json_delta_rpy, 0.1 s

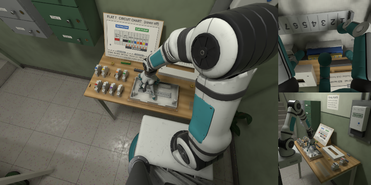R 429 239 47, 13 4 -99, 85 52 13, 115, tips 0 -118 127, 49 -16 147, 34 47 147, 13 -17 93, -55 -17 147. Base. Camera 3 202 760, 43 10 -90, 23 -97 0

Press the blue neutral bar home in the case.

{"arm": {"position": {"x": -0.9, "y": -6.4, "z": 8.9}, "rotation": {"roll": -0.2, "pitch": 0.8, "yaw": 0.0}}}
